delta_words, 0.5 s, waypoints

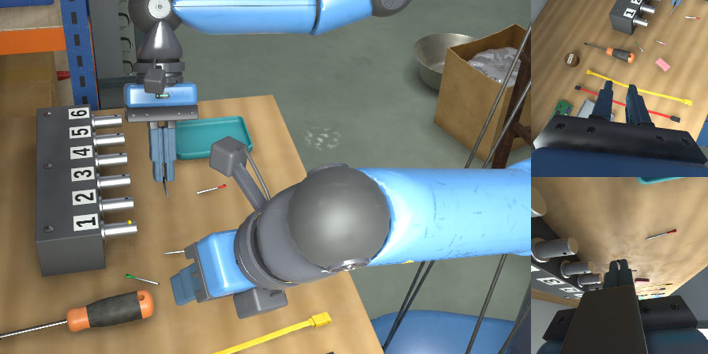R -117 657 832, 5 88 -47, 97 7 23, 4. L -44 537 506, -50 77 41, 82 26 51, 24. Camera 710, 2 62 78, 100 -4 0

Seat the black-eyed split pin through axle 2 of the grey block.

R left 5 up 41 near 24 tipaway 2 ccw 21 tipleft 41 close 4 L right 1 away 1 tipaway 0
